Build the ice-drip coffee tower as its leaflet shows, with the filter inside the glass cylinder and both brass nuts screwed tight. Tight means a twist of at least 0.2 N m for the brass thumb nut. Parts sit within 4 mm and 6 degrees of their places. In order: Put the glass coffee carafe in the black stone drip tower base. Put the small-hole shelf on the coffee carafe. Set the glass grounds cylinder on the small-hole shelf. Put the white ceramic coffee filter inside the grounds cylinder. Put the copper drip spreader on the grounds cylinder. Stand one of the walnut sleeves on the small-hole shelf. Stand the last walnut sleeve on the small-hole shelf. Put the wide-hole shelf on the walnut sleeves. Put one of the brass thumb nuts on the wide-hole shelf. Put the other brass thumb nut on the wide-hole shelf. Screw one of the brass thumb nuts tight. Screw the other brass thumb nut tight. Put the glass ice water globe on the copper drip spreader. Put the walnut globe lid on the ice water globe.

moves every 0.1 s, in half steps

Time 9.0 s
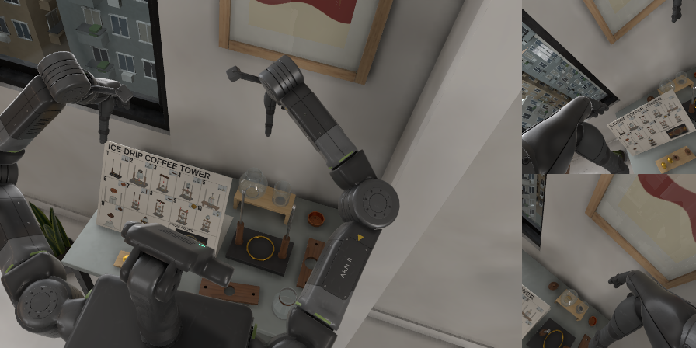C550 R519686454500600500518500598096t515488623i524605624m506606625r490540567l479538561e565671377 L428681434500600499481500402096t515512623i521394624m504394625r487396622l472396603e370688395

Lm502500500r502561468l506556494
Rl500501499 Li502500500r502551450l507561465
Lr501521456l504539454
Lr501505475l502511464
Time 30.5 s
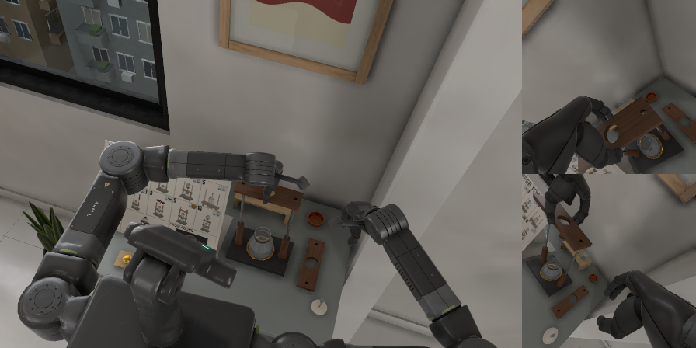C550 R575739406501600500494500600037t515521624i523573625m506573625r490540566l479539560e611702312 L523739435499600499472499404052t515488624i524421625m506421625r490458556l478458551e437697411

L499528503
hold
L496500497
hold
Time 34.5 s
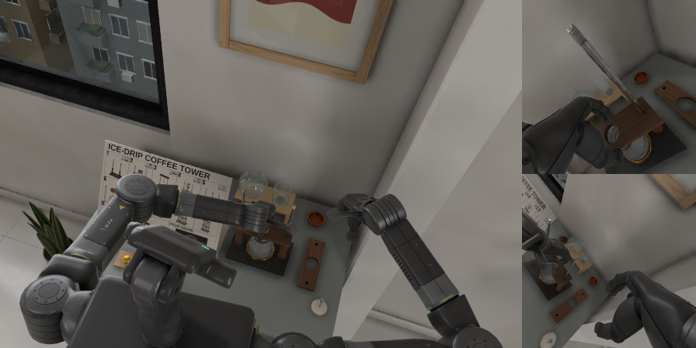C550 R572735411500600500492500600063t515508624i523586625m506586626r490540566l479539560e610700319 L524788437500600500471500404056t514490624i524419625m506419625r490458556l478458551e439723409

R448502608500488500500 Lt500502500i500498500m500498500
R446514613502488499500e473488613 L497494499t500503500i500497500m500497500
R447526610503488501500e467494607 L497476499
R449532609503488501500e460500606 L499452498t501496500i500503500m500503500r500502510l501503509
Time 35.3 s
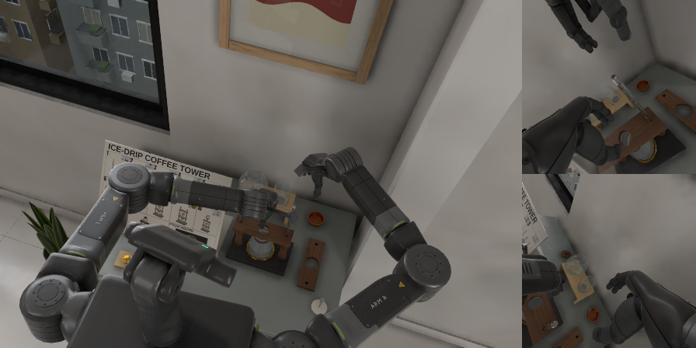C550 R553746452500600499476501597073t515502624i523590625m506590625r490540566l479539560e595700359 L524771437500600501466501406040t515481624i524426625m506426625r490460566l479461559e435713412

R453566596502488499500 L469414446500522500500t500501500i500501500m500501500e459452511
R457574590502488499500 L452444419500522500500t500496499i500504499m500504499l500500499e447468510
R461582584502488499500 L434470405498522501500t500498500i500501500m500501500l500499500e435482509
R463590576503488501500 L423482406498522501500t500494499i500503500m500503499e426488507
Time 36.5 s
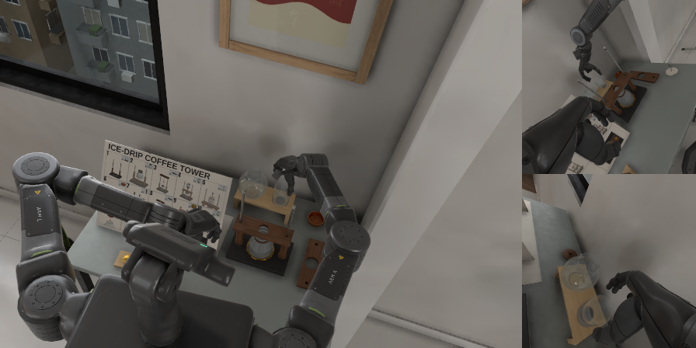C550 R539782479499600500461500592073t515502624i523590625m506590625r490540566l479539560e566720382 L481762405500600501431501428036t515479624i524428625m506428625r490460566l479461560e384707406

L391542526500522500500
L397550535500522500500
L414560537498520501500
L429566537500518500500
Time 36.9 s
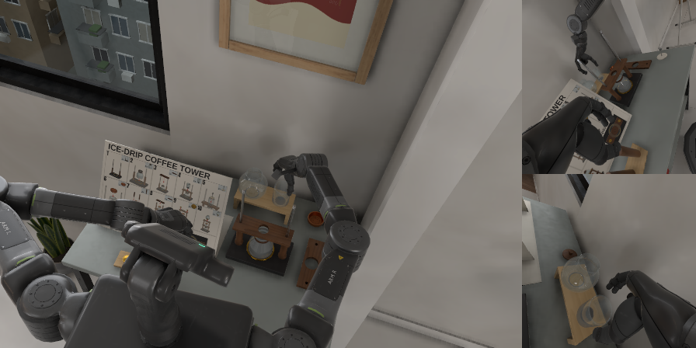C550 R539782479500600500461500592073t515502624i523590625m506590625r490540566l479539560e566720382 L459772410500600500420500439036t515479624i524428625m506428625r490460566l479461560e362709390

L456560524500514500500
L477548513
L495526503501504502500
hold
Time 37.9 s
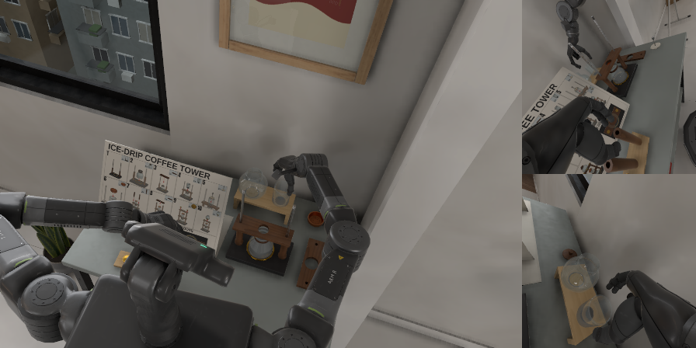C550 R539782479500600500461500592073t515502624i523590625m506590625r490540566l479539560e566720382 L453782414500600500417500445036t515479624i524428625m506428625r490460566l479461560e358712386

hold
hold
R501508497
R501520497t500503500i500498500m500497500
R499530498t500506501i500496501m500498500r500500499l500500499
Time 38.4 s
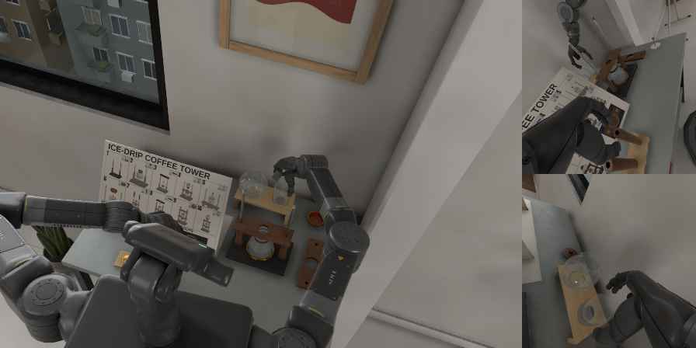C550 R539783479500600500461500592073t515502624i523590625m506590625r490540566l479539560e565721382 L453782414500600500417500445036t515479624i524428625m506428625r490460566l479461560e358712386

R499528498502500499500t500503500i500498500l501500500
R499526498i500499500m500499500
R501520497
R501512497
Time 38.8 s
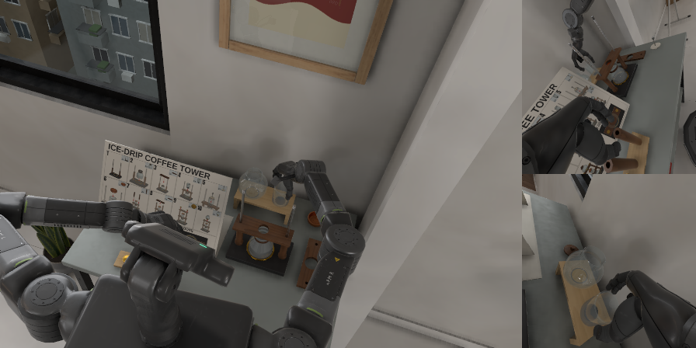C550 R539789479500600500461500592067t515506624i523587625m506588625r490540566l479539560e564724382 L453782414500600500417500445036t515479624i524428625m506428625r490460566l479461560e358712386

hold
hold
Rt500503500i500497500m500497500
Rt500506500i500494500m500495500
Rm500495500
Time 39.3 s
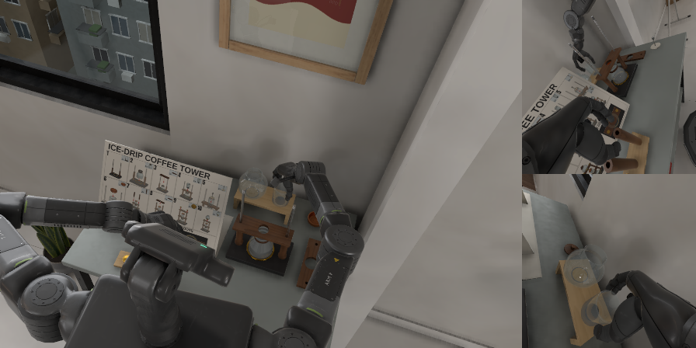C550 R539790479500600500461500592062t515508624i523585625m506585625r490540566l479539560e564725382 L453782414500600500417500445036t515479624i524428625m506428625r490460566l479461560e358712386

Rt500505500i500495500m500495500
Rt500504500i500495500m500495500
Rt500499500i500499500m500495500
Rt500504500i500499500m500498499
Rt501512499i500496500m500496499r500500498l500500498
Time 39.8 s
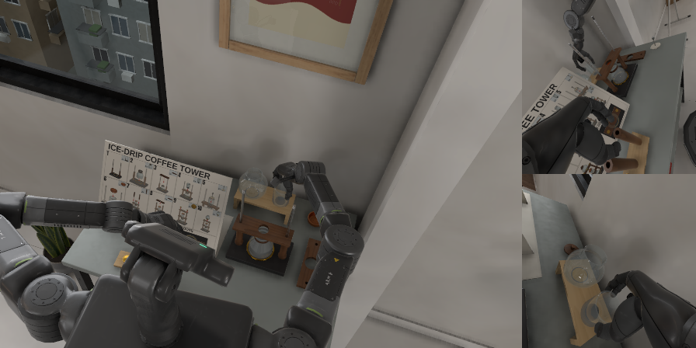C550 R539790479500600500461500592055t515511624i524581625m506581625r490540566l479539560e564725382 L453782414500600500417500445036t515479624i524428625m506428625r490460566l479461560e358712386

Rt501520498i499492499m500494498r500500497
Rt501520497i499491499m500492498l500500497
R501494497t501520497i499489499m500490498r500500497
R502478499r500500497l501500498
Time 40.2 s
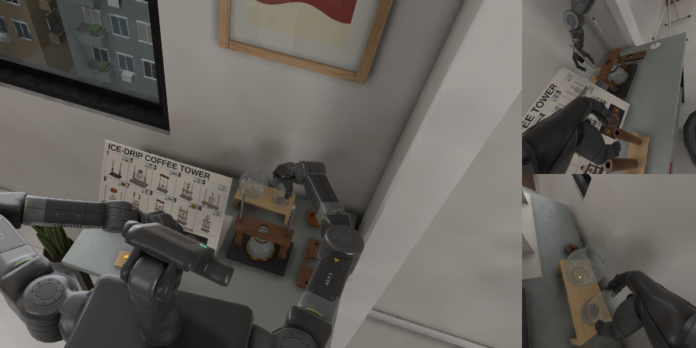C550 R539790479500600500461500592052t515513624i524581625m506581625r490540562l479540557e564725382 L453782414500600500417500445036t515479624i524428625m506428625r490460566l479461560e358712386

R501458497l501501498
R501438497500502500500m500490498r500500497l500501498
R497426490500504500500
R490416474500510500500r500501497l500500498
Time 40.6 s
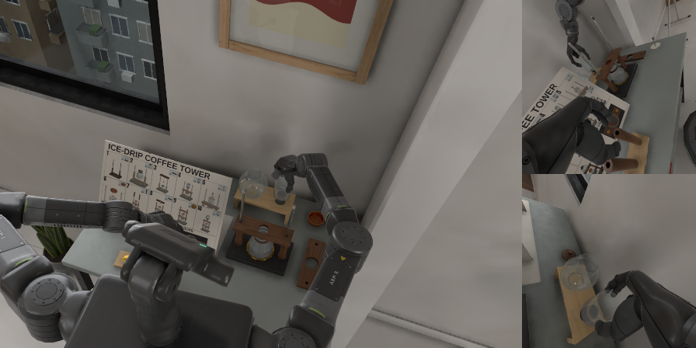C550 R539779478500600500462500593052t515513624i524580625m506580625r490540559l479540554e567720382 L453782414500600500417500445036t515479624i524428625m506428625r490460566l479461560e358712386

R481410451500516500500e563436469
R473418431500518500500r500501498l500501498e568434461
R468428416498520501500e561440457
R464442404498520501500e553454459
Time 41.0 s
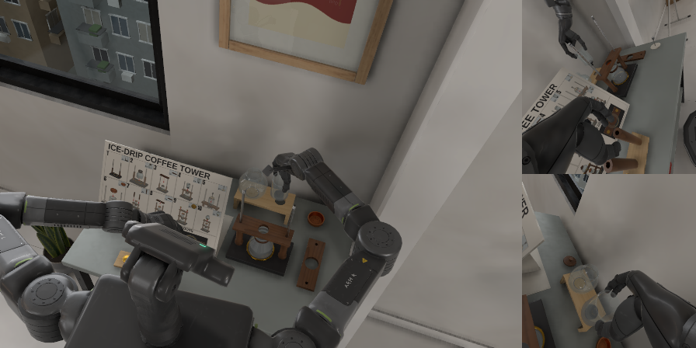C550 R534765465500600500474500596052t515513624i524580625m506580625r490541557l478541552e579709375 L453782414500600500417500445036t515479624i524428625m506428625r490460566l479461560e358712386

R461450401498520501500r499501499l500501499e545462460
R459462398498520501500e541472460
R459470398498520501500e531478467
R462482403500520500500e524486473
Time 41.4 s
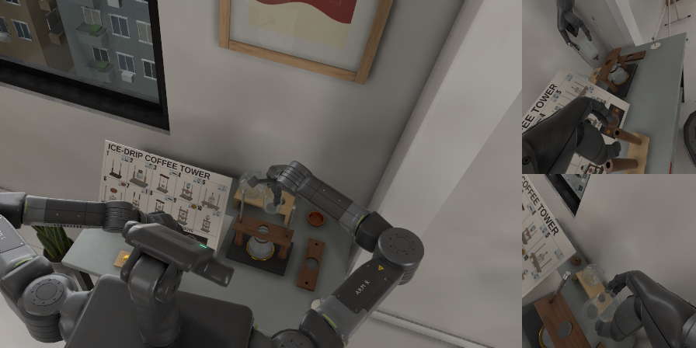C550 R527758447500600500486500599052t515513624i524580625m506580625r490542556l478542551e588703368 L453781414500600500417500445036t515479624i524428625m506428625r490460566l479461560e358712386

R464498413500518500500e513496485
R476516441498512501500
R488526470498506501500
R497522490
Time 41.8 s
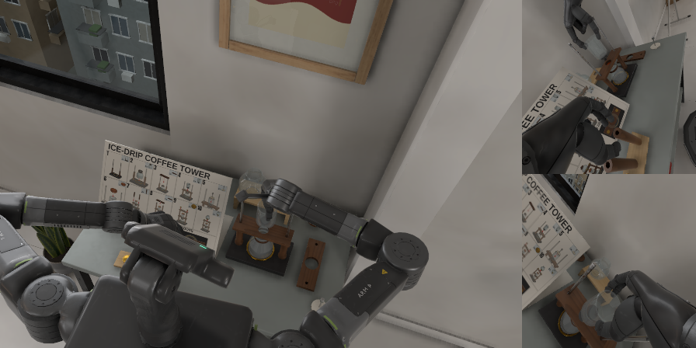C550 R524761437500600501494499600052t515513624i524580625m506580625r490542556l478542551e590703366 L453782414500600500417500445036t515479624i524428625m506428625r490460566l479461560e358712386

hold
hold
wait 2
R499498498
R499502498498500501500
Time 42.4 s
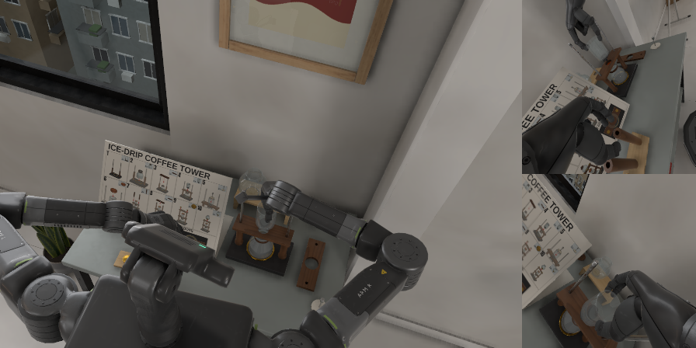C550 R524762437500600500494500600052t515513624i524580625m506580625r490542556l478542551e590704366 L453782414500600500417500445036t515479624i524428625m506428625r490460566l479461560e358712386

R498506496
R500510496
R501510497
R501510497
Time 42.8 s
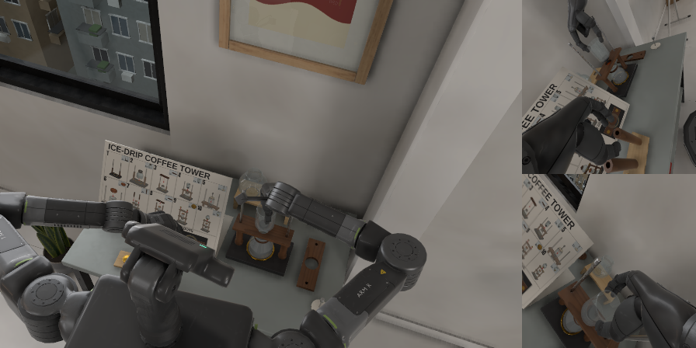C550 R523764436500600499494501600052t515513624i524580625m506580625r490542556l478542551e590705366 L453782414500600500417500445036t515479624i524428625m506428625r490460566l479461560e358712386

R501510497
R501510497
R501510497
R501510497
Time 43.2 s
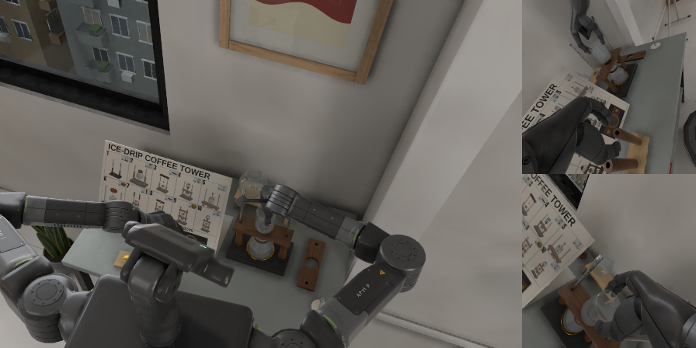C550 R524767436500600499494501600052t515513624i524580625m506580625r490542556l478542551e590707366 L453782414500600500417500445036t515479624i524428625m506428625r490460566l479461560e358712386

R499510498
R499510498
R499510498
R501512497
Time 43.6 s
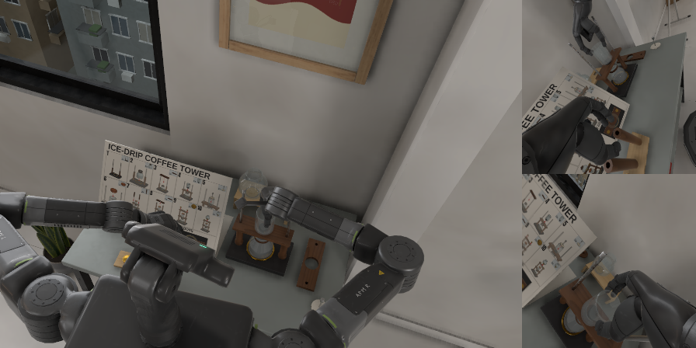C550 R523769437500600499494501600052t515513624i524580625m506580625r490542556l478542551e589708366 L453782414500600500417500445036t515479624i524428625m506428625r490460566l479461560e358712386

R501510497
R501508497
R501504497
R501502497
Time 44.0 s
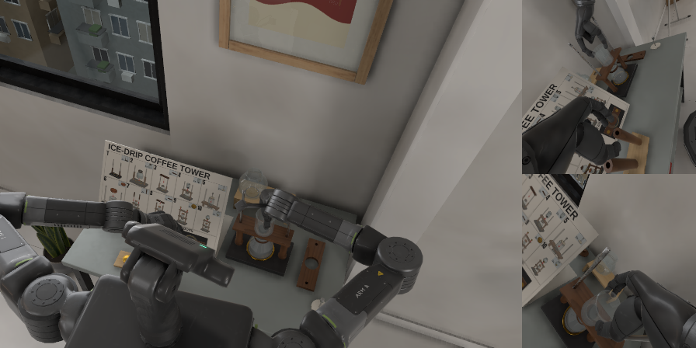C550 R524771436500600499494501600052t515513624i524580625m506580625r490542556l478542551e589709366 L453782414500600500417500445036t515479624i524428625m506428625r490460566l479461560e358712386

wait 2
Rt500513498i499493499m500494499
Rt500503500i500498500m500498500
Rt500499500i500501500m500501500
Rt500499500i500502500m500502500
Rt500499500i500502500m500502500
Rt500498500i500503500m500503500
Rt500497500i500503500m500503500
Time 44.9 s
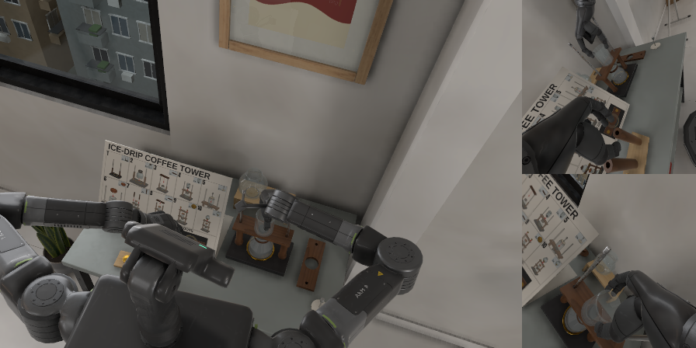C550 R524772436500600499494501600058t515511624i524583625m506583625r490542556l478542551e589709366 L453782414500600500417500445036t515479624i524428625m506428625r490460566l479461560e358712386

Rr500500501l500500501
Rr500500503l500498503
Rr500499503l501497505
R499494498r500498507l501499504
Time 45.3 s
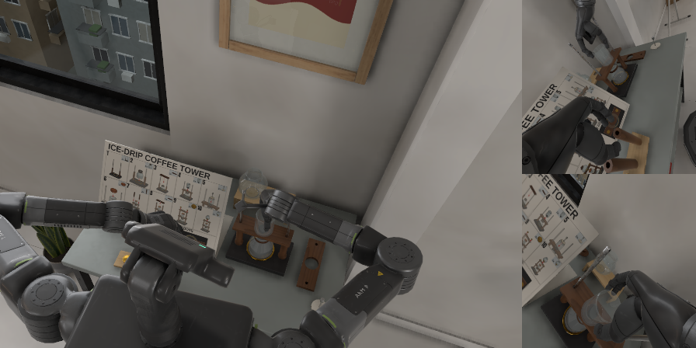C550 R524772436500600499494501600062t515508624i524585625m506585625r490542559l478540554e589709366 L453782414500600500417500445036t515479624i524428625m506428625r490460566l479461560e358712386

R499480498r500499505l500500502
R499466498r500499504l500500502e502478499
R501458497r500500502
R501466497r500500502
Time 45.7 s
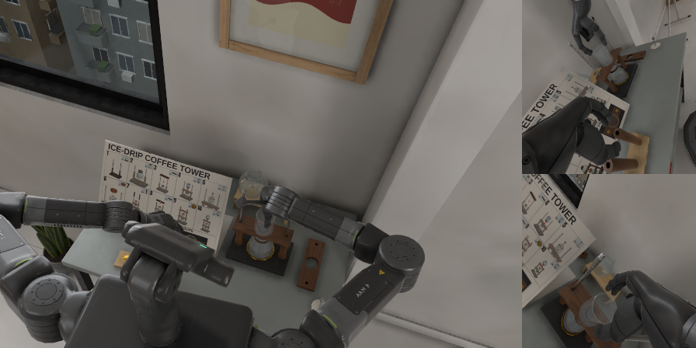C550 R523767436500600499494501600062t515508624i524585625m506585625r490540564l478540557e589706366 L453781414500600500417500445036t515479624i524428625m506428625r490460566l479461560e358712386

R501480497r500500502l501500501
Rl501500501
hold
Rl500499501
hold
Rt500499500i499502500m500498500
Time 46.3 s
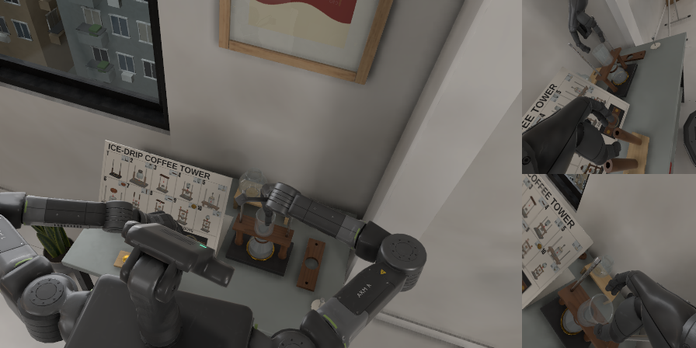C550 R524765436500600499494501600062t515508624i524585625m506585625r490540566l478539559e590705366 L453782414500600500417500445036t515479624i524428625m506428625r490460566l479461560e358712386

Rt500494501i497508501m499485494
Rt499487500i494515500m499467477
Rt500483499i494515499m500463460
Rt500486498i494512498m501475458
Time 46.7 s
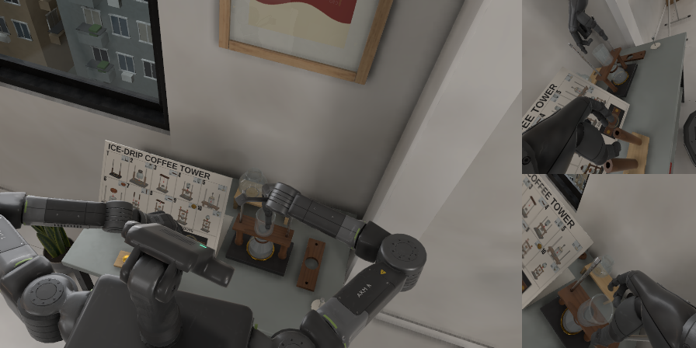C550 R524765436500600499494501600067t515493624i518602625m505548594r490540566l478539559e590705366 L453782414500600500417500445036t515479624i524428625m506428625r490460566l479461560e358712386

hold
hold
Rm500500496
Rt500499500m500500498
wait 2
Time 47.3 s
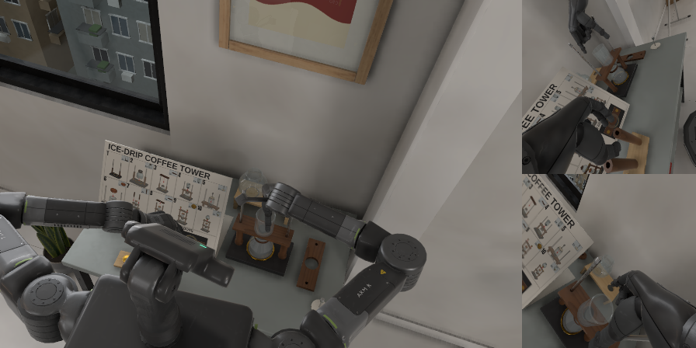C550 R524765436500600499494501600071t515488623i515604624m506544575r490540566l478539559e590705366 L453782414500600500417500445036t515479624i524428625m506428625r490460566l479461560e358712386

hold
R498484483t500501500i500499500
R496470464t500506501i500493501
R494466432t500512501i500489501
R497474406t500516501i500491500
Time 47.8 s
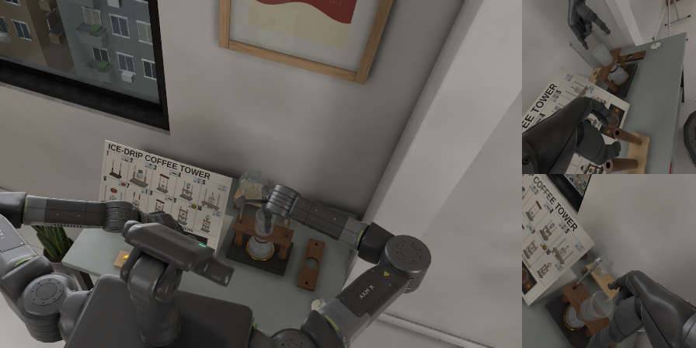C550 R523761431500600500494500600061t515494624i515596627m506544574r490540566l478539559e592704363 L453782414500600500417500445036t515479624i524428625m506428625r490460566l479461560e358712386

R508490387t500514501e541496442
R518502382t500513500i500493499e545498432
R534518386500500500500t500513500i500490500e548508416
R548528392t500511500i500489500e551516400
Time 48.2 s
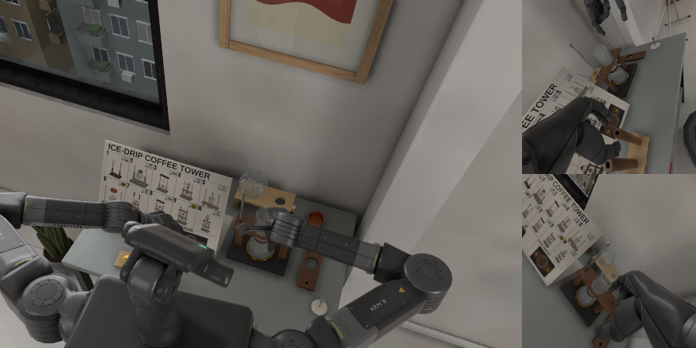C550 R525760413499600500494500600042t515509625i515587626m506544574r490540566l478539559e600704351 L453782414500600500417500445036t515479624i524428625m506428625r490460566l479461560e358712386

R565536406t500510500i500489500e548518383
R576544419t500509500i500489500e541516373
R586550434t500508500i500489500e533512366
R591554449t500502500i500494500
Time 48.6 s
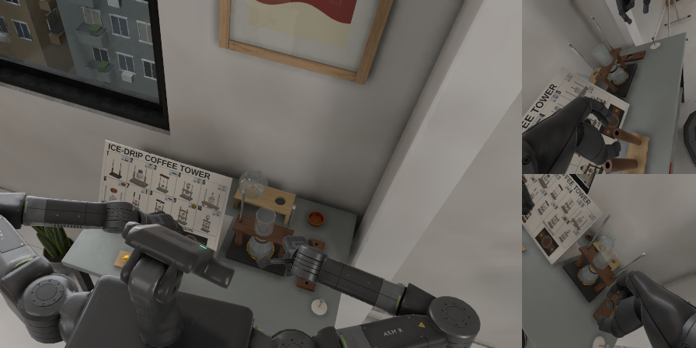C550 R540769395499600500494500600020t515522625i515572626m506544574r490540566l478539559e609707329 L453782414500600500417500445036t515479624i524428625m506428625r490460566l479461560e358712386

R597562462t500503500i500496500
R597568475t500503499i500495499
R596574487t501509498i501489497m500500498r500501498l501501499
R589578495t500502499i500498499m499500500r500501500l501500500
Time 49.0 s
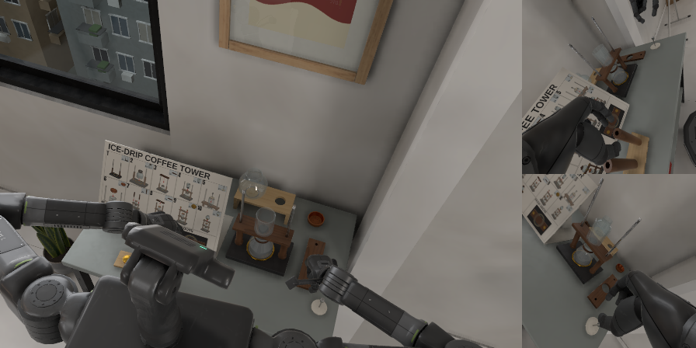C550 R558781390499600500494500600012t515527624i516564625m506544574r490540566l478539559e611708310 L453781413500600500417500445036t515479624i524428625m506428625r490460566l479461560e358712386

R574584502502502499500t500499501i499503501m500500501r500500501
R555586504m500500501r500500501
R533574504
R517554503i500501500
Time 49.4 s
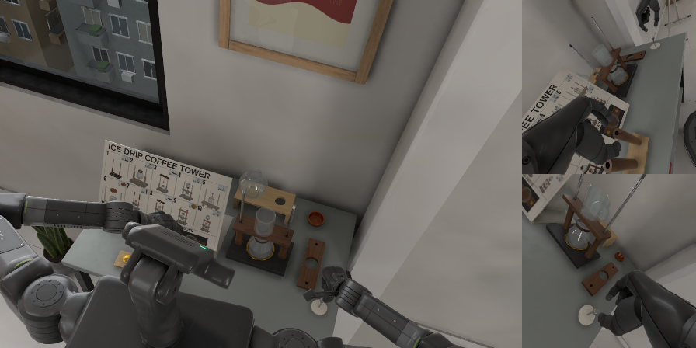C550 R569795390499600501494499600014t515526625i515567626m506544575r490540566l479539559e610710309 L453781413500600500417500445036t515479624i524428625m506428625r490460566l479461560e358712386

R505526502
hold
R498500501
hold
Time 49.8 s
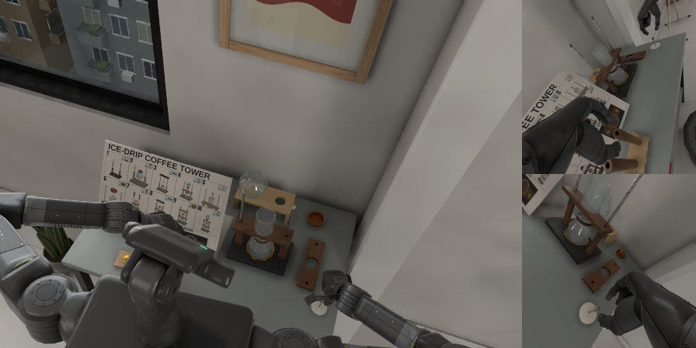C550 R570801390499600501494499600015t515526625i515567626m506544574r490540566l479539559e610711310 L453781414500600500417500445036t515479624i524428625m506428625r490460566l479461560e358712386

hold
R498510501
R498522501497500499500t500503500i500498500
R498530501t500506499i500495499m500500499r500500499
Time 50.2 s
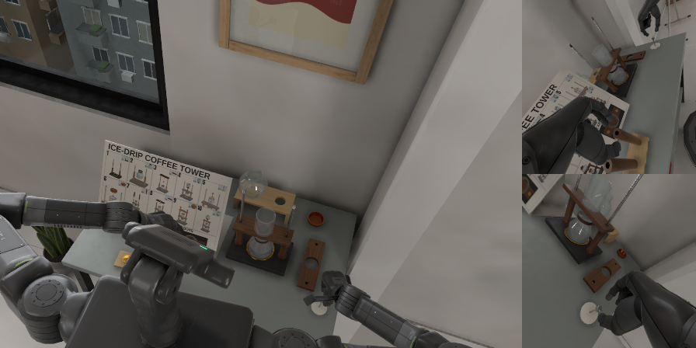C550 R570803390500600500495500600014t515526625i515567626m506544574r490540566l479539559e610712312 L453781413500600500417500445036t515479624i524428625m506428625r490460566l479461560e358712386

R498528501t500503500i500498500m500499500r500499500
R498526501m500500501r500499500
R498522501t500499500m500500501r500500501
R498514501
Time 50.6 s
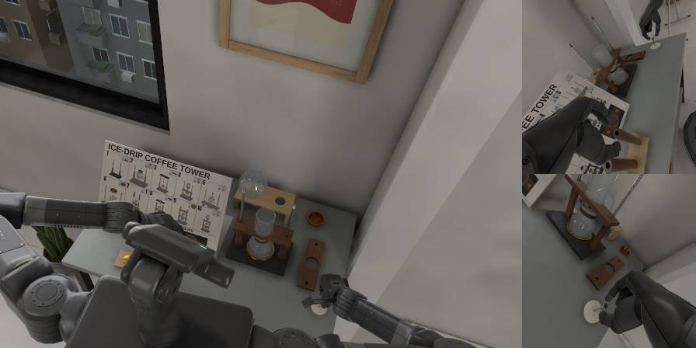C550 R570808391500600499494501600010t515529625i515565626m506543575r490540566l479539559e610714315 L453781414500600500417500445036t515479624i524428625m506428625r490460566l479461560e358712386

Rr500501500
hold
Rt500503500i500497500
Rt500505500i500495500
Ri500494500
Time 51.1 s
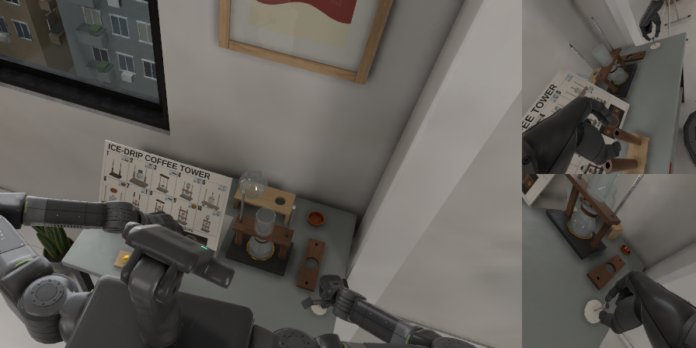C550 R570809391500600500494500600007t515531624i516563626m506543575r490540566l479539559e610715315 L453781414500600500417500445036t515479624i524428625m506428625r490460566l479461560e358712386

Rt500505500i501494500
Rt500504500i501494500
Rt500502500i500499500
Rt500504498i500495498m500500499r500500499
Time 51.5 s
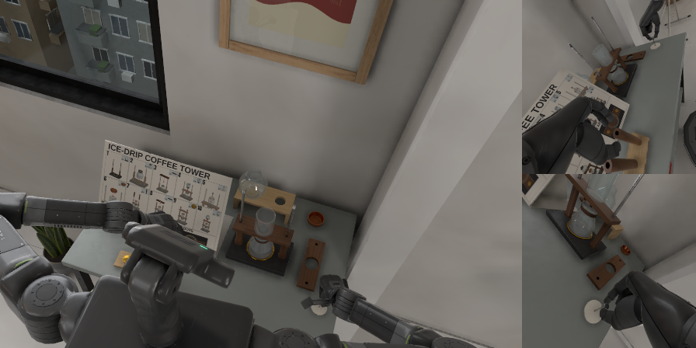C550 R570809391500600500494500600002t515534625i516559626m506543575r490540566l479539559e610715315 L453781414500600500417500445036t515479624i524428625m506428625r490460566l479461560e358712386

Rt500508497i501491496m500500497r500500497l500501498
R500496500t501511496i502487495l500500497
R498476501i502489496m500500497r500500497
R496450500m500500497r500500497l501501498
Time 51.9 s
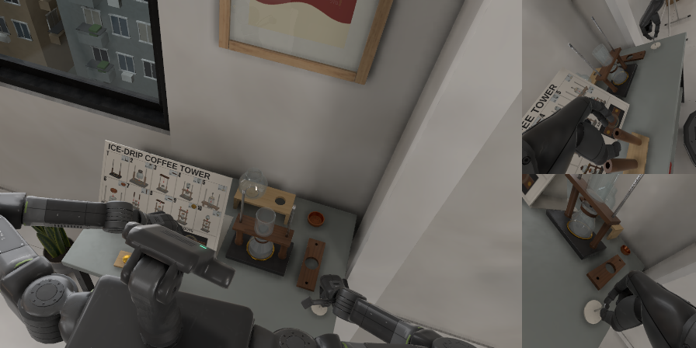C550 R570808391500600499494501600001t515535624i516557625m506544572r490540564l479539557e610714315 L453781414500600500417500445036t515479624i524428625m506428625r490460566l479461560e358712386

R484420499m500500497r500500497l501501498
R467400496m500500497r500500497l501501498
R449392496
R437394497m500500497r500500497l500500498
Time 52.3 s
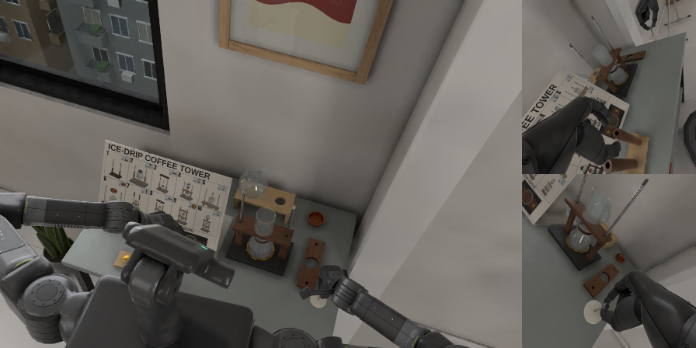C550 R565791390500600500495500600001t515535624i516557625m506544568r490540560l479540554e610710309 L453781413500600500417500445036t515479624i524428625m506428625r490460566l479461560e358712386

R426400503e502486521
R418404509e502486546
R412408516m500500497r500501498l500501498e499486572
R412416525e497486590
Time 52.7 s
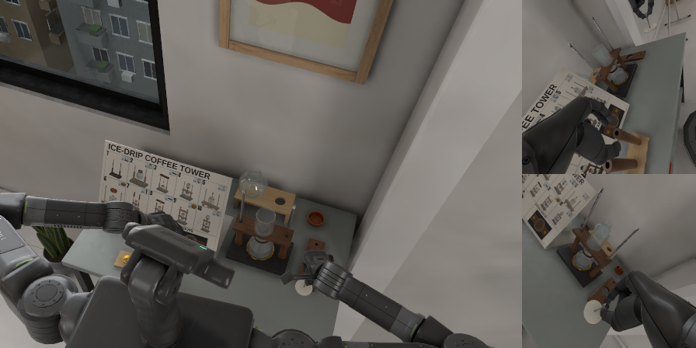C550 R551773391500600500495500600001t515535624i516557625m507544566r490540558l479540552e610707315 L453782413500600500417500445036t515479624i524428625m506428625r490460566l479461560e358712386

R411418537e488480613
R414422548t502511497m500501498r499501499l500501499e478474624
R421426561e466466628
R427432573e459464622
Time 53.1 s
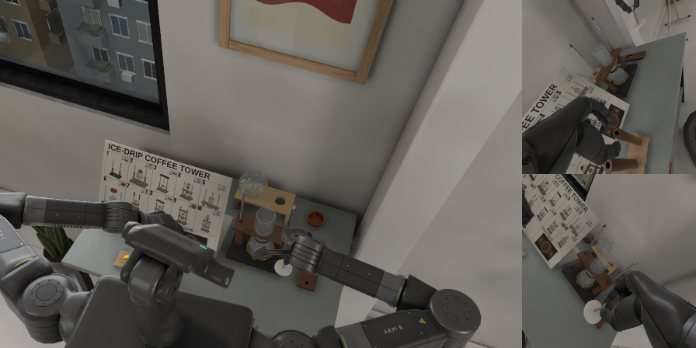C550 R536760397500600500494500600001t515535624i516557625m507545563r490542556l478542551e606703337 L453781414500600500417500445036t515479624i524428625m506428625r490460566l479461560e358712386

R438440588r500502499e454466607 Le501496502
R450446598e452470594
R467456610e454478580
R480470614e454482569
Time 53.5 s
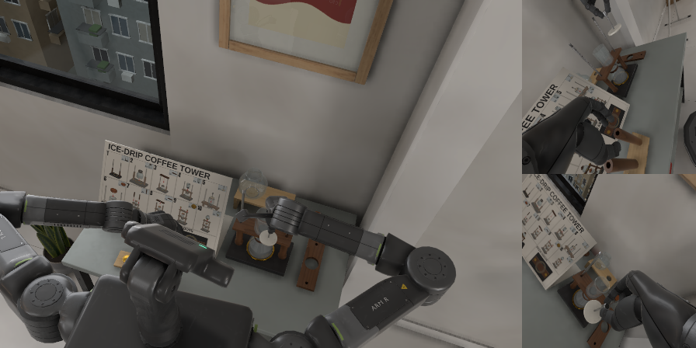C550 R524748416500600499494501600001t516535624i516557625m507545563r490543556l478542551e597697356 L453781414500600500417500445036t515479624i524428625m506428625r490460566l479461560e358711386

R494492612
R503510603
R507526570503500501500
R508532534
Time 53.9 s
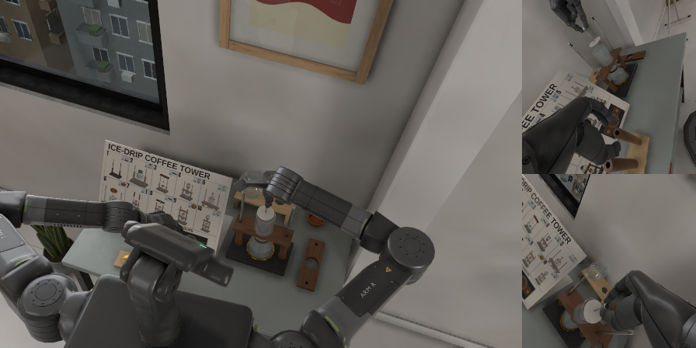C550 R523749435500600499494501600001t516535624i516557625m507545563r490543556l478542551e590697365 L453782414500600500417500445036t515479624i524428625m506428625r490460566l479461560e358711386

R505528506
hold
hold
hold
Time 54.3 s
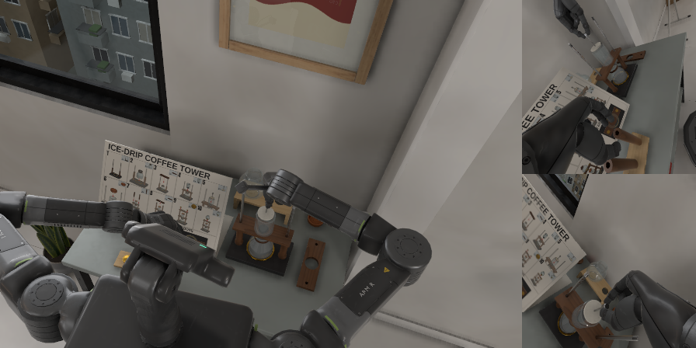C550 R523753437500600500494500600001t516535624i516557625m507545563r490543556l478542551e590699366 L453782414500600500417500445036t515479624i524428625m506428625r490460566l479461560e358711386

hold
R502498499
hold
R501502497
R501506497
R501510497
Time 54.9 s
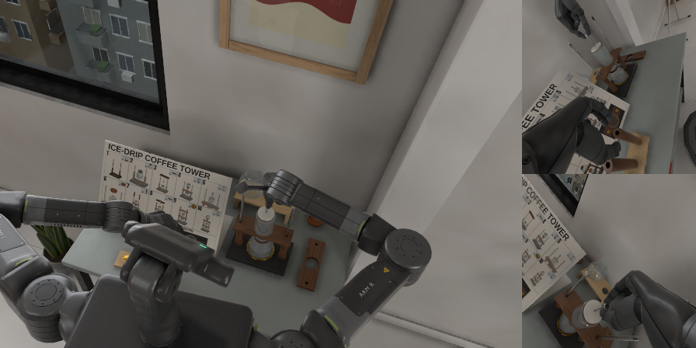C550 R523754437500600500494500600001t516535624i516557625m507545563r490543556l478542551e590700366 L453782414500600500417500445036t515479624i524428625m506428625r490460566l479461560e358711386

R501510497
R501510497
R501510497
hold
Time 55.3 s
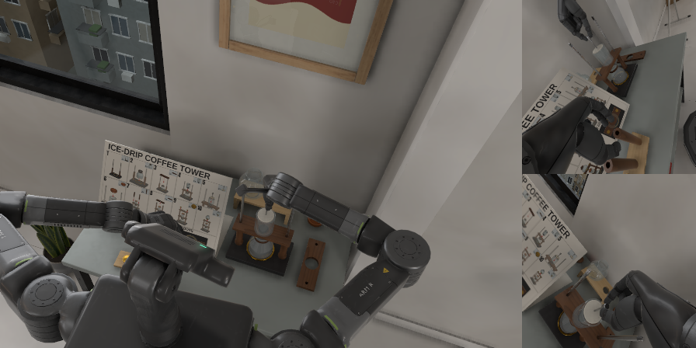C550 R524756437500600500494500600001t516535624i516557625m507545563r490543556l478542551e590701366 L453782414500600500417500445036t515479624i524428625m506428625r490460566l479461560e358711386

hold
hold
R498514496501500497500
R498532496
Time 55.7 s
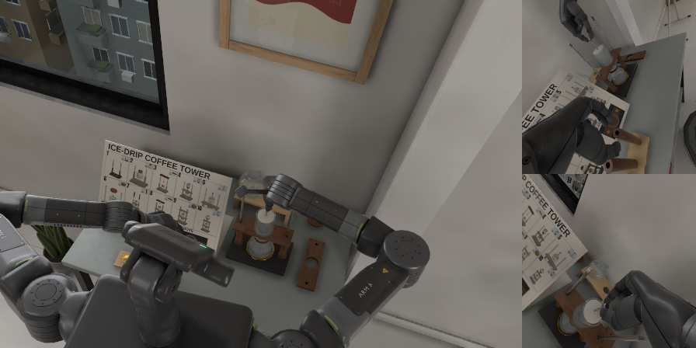C550 R524757437500600500494500600001t516535624i516557625m507545563r490543556l478542551e590702366 L453782414500600500417500445036t515479624i524428625m506428625r490460566l479461560e358711386

R497550495501500497500e495518507
R499552498
R499548498502500499500
R501536497
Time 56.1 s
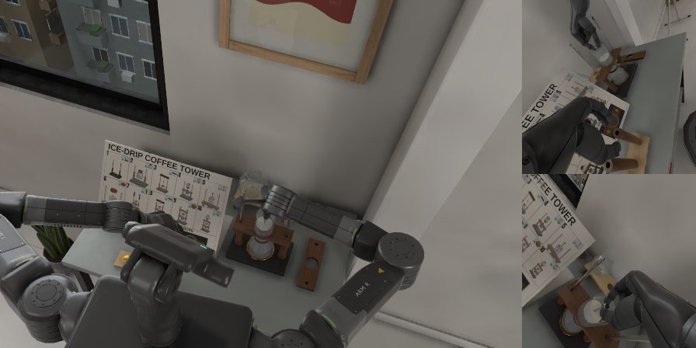C550 R523767437502600501494499600001t516535624i516557625m507545563r490543556l478542551e589706367 L453782414500600500417500445036t515479624i524428625m506428625r490460566l479461560e358712386

R501526497
R501518497t501509498i501493498
R501510497t500503499i500497499
Rt500499500i500501500
